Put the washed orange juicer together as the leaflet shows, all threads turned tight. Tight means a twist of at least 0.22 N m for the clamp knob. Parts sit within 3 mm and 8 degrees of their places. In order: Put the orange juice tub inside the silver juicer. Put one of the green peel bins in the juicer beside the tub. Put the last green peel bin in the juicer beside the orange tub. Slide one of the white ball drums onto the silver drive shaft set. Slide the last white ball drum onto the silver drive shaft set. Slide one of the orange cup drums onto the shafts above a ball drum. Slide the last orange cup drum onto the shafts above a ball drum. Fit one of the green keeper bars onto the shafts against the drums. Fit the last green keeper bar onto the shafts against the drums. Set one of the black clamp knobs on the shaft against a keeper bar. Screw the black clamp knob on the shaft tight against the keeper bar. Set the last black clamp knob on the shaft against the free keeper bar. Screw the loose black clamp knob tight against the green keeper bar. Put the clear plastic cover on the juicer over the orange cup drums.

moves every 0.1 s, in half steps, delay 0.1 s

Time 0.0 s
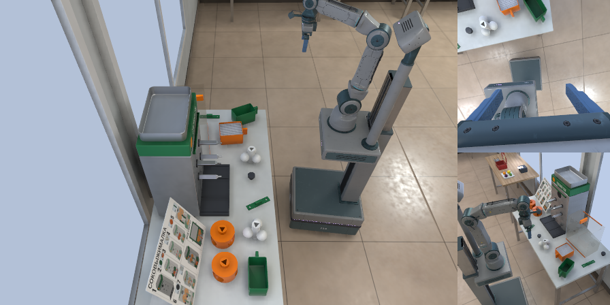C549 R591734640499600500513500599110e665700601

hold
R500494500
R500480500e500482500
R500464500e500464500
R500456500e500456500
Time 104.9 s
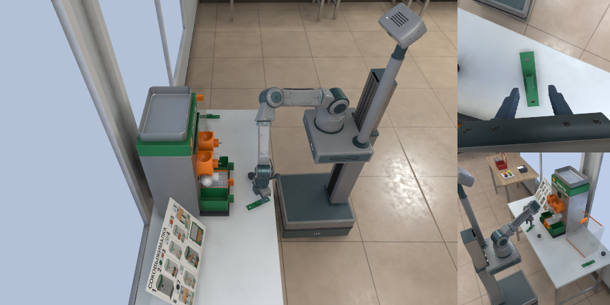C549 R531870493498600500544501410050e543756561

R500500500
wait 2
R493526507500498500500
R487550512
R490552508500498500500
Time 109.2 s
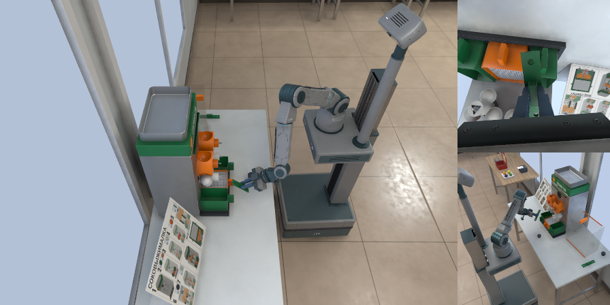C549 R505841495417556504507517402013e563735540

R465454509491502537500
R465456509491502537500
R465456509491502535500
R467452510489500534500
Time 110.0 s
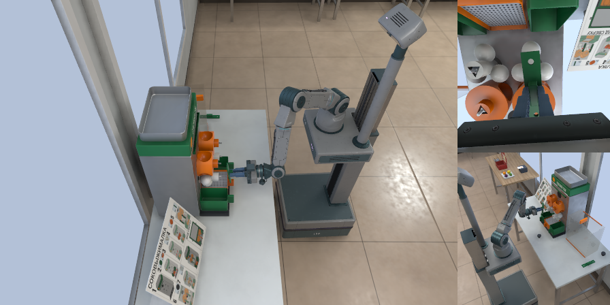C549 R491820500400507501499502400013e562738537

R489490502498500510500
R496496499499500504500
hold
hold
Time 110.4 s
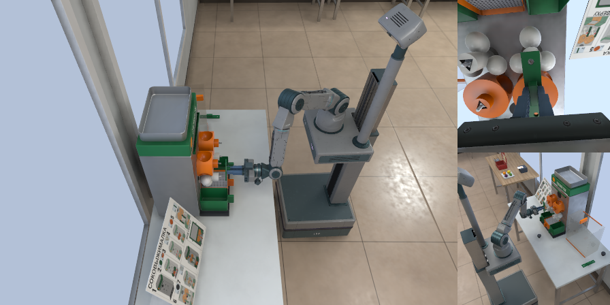C549 R489817501400498501499500400013e562740536

R493500503
R485500503
R481500502
R483500503500500502500
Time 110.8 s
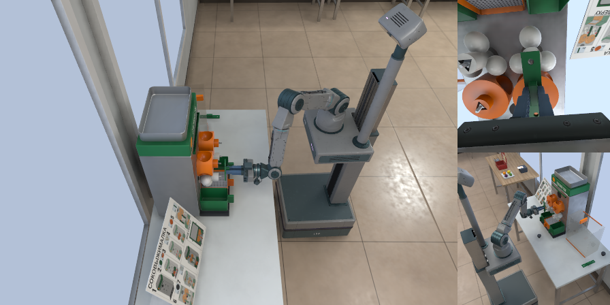C549 R487817501400498501499499400013e561740537

R487500502
R490500500
R492500500
R492500500
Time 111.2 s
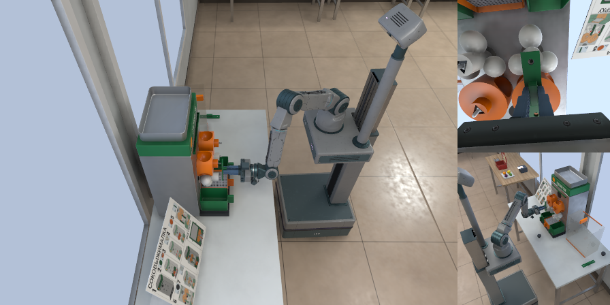C549 R484817501400497501499499400013e560741537

R489500502
R485500501
R485500501
R487500502
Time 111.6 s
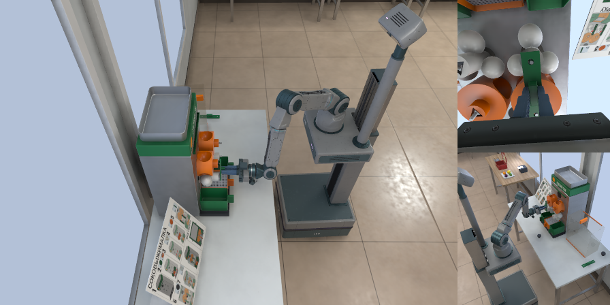C549 R482817501400497501499499400013e559742538

R492500500
hold
hold
R498500500500500500537
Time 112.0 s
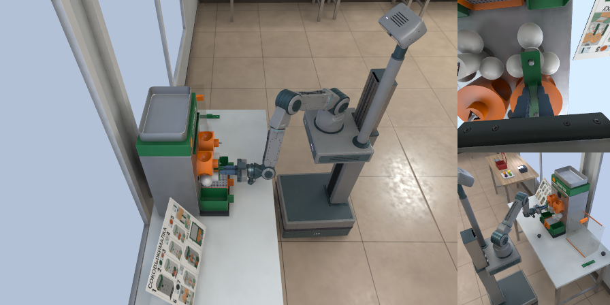C549 R480817501400497501499499400013e559742538

hold
hold
hold
R516498501
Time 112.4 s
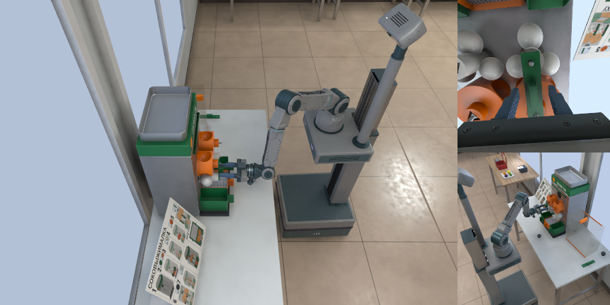C549 R480817501400497501499499400050e559742538

R543500500
R555502519499498494500
R550510555499498484500
R534514586498498477500
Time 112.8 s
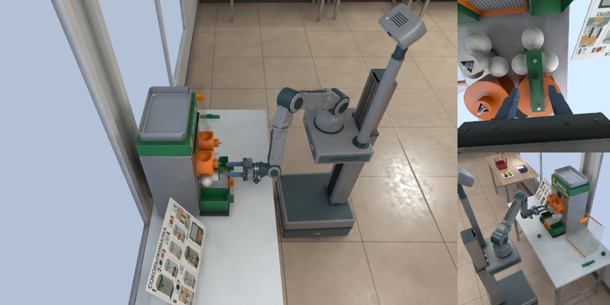C549 R488817504400501500500499400050e560740538

R516516601499500473500
R503516605499500473500e483456593
R497516607499498473500e472468621
R492516609499498475500e473474631
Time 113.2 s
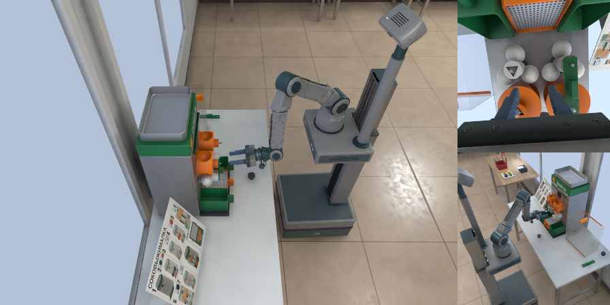C549 R492821525402520499500499400050e559729553

R491516606498500477500e484480627
R490516602498500477500e499480616
R489516604498498477500e510480612
R489516606500498480500e516482605
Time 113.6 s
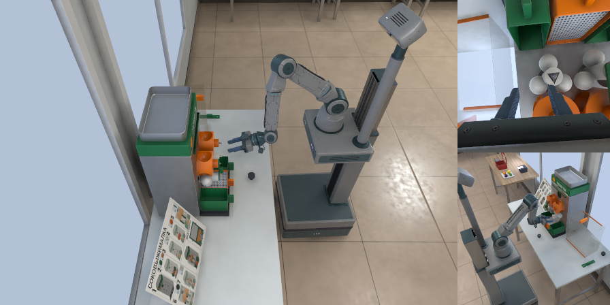C549 R490825549407537499501498400050e556724580

R489516606500500480500e520488604
R489518604498500479500e525490601
R487516605498500479500
R487516605500500480500
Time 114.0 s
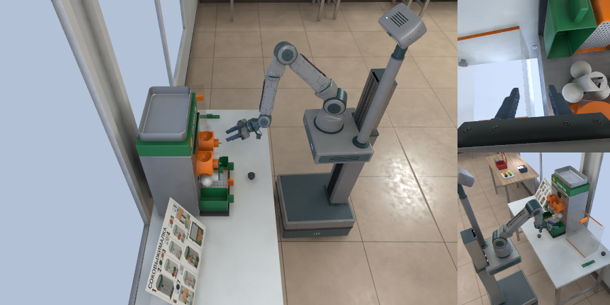C549 R487829572414551498501497400050e560721603

R487518604500500480500e531500578
R487518605500500482500e529506579
R484518607500500482500
R485520603500500482500
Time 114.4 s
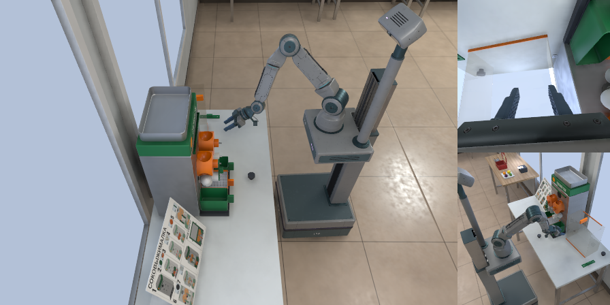C549 R485832595422563498500497400050e567721619

R486520601500500482500
R485520605500500482500
R485522605500502480500
R486524601502502480500
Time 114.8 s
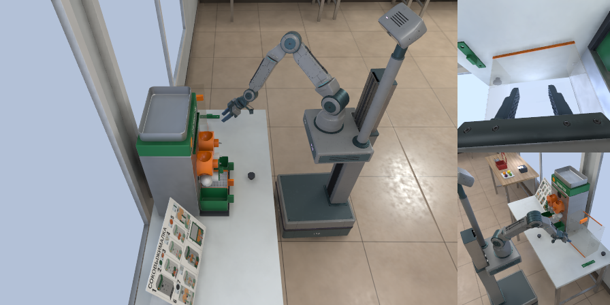C549 R482837618432573498500497400050e571723629

R484524601502500482500
R481526602500500482500
R481530602500502480500
R480534598502502480500
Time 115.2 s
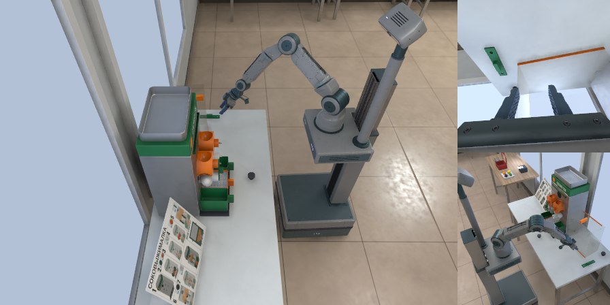C549 R478843641444583499499498400050e570728635

R477536593502502480500e467556512
R475542593502502478500e463570513
R472550590502502478500e455586509
R467560573502502478500
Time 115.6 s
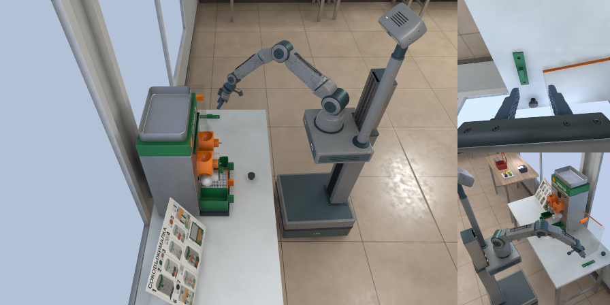C549 R473851661458591500497499400050e563741638

R461572551502502478500
R462570525502502482500
R469556502502502488500
R479534494503500495500
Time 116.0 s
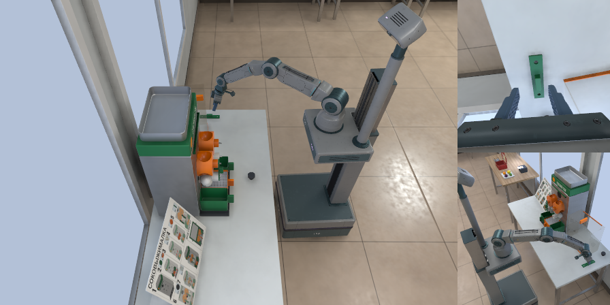C549 R465866670472596501496500400050e552765636

hold
R498502500500500500500
hold
hold
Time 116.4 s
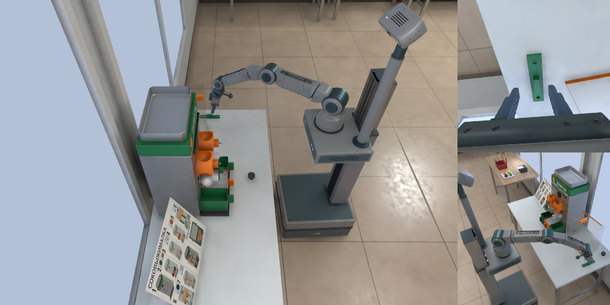C549 R463868670474596502496501400050e549773634

R484516497
R471534492500498500500
R473544493
R482542496
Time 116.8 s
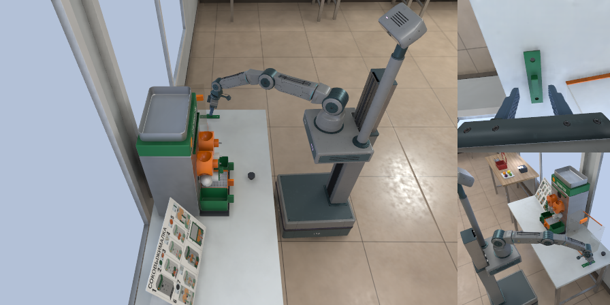C549 R459873668474597501497501400050e548781633

R492532500
R494522499
R496514499
R498512500
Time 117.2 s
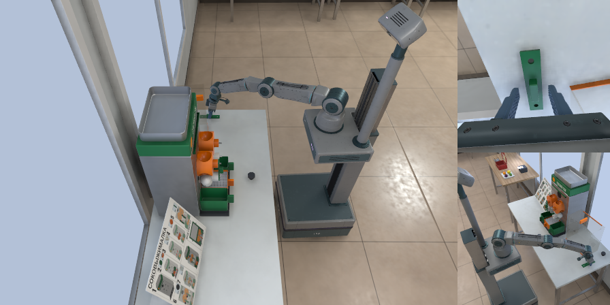C549 R458880668474596502497501400050e548794630

R498508500
hold
R500498500
R500498500500500500460
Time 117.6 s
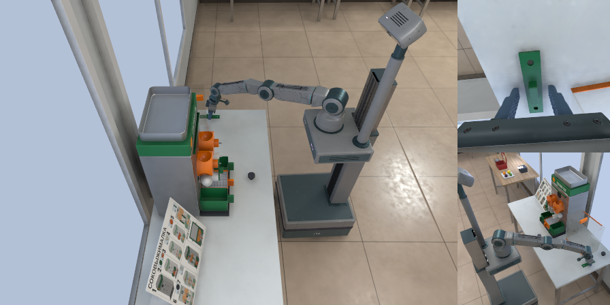C549 R457881668474596502497501400050e548799630

R500498500500500500460
R500500500500500500470
hold
R500498500
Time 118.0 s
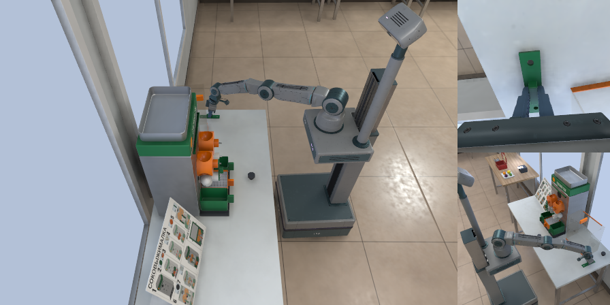C549 R457881668474596502497501400013e548798630

R500488500
R500476500
R500470500
R500472500
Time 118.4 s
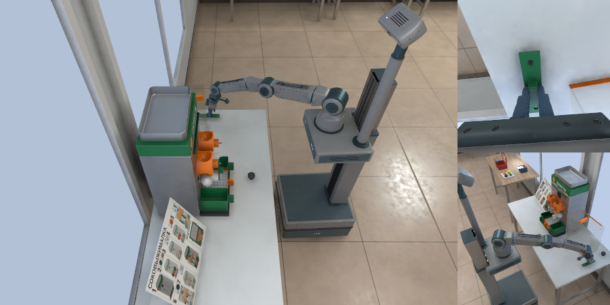C549 R457878668474596502497501400013e548794630

R500484500
R502494500
hold
hold
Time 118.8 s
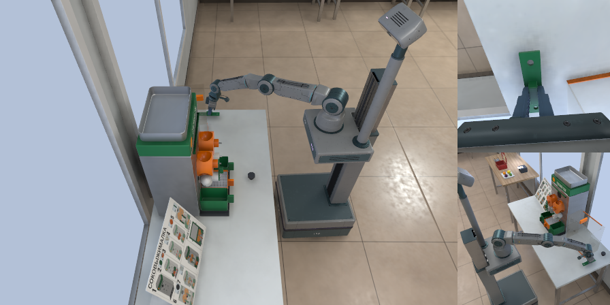C549 R457875668474596502497501400013e547789631

R511490496
R524482493500500498500
R546476493500502498500
R565478493502502498500
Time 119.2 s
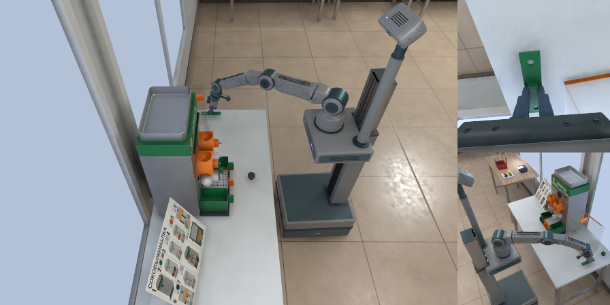C549 R461872667474597502496501400013e548781632

R577474485504502503500e529382516
R577474471503502507500e535388509
R570472449504502513500e533392490
R559468430507502518500
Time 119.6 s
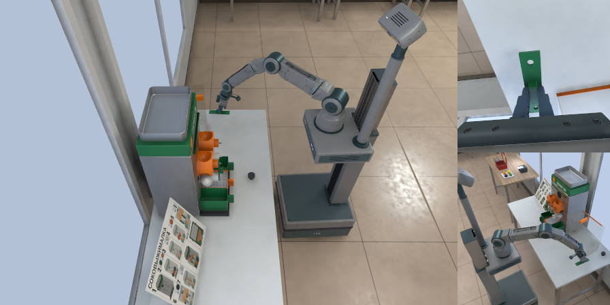C549 R476867663470595505494503400013e553756634

R546464415508502520500
R535462407508502520500
R526466403507500518500
R518468400507500514500
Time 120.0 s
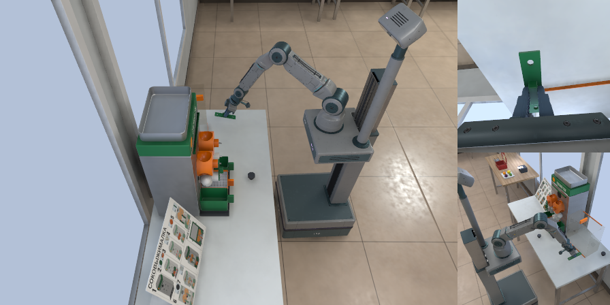C549 R485859644456589511492508401013e558736626

R515470397507500507500e498456420
R513470396505500503500
R509468406507500507500
R501468413507500518500
